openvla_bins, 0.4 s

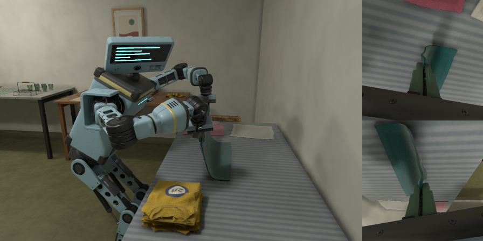R 93 83 1171, 15 66 73, -99 15 7, 3. L 160 -40 1582, 8 96 28, 99 -3 -17, 3. Base. Camera 1388, -1 -96 -29

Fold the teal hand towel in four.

108 141 136 130 125 132 0 109 140 135 128 126 134 0 128 128 128
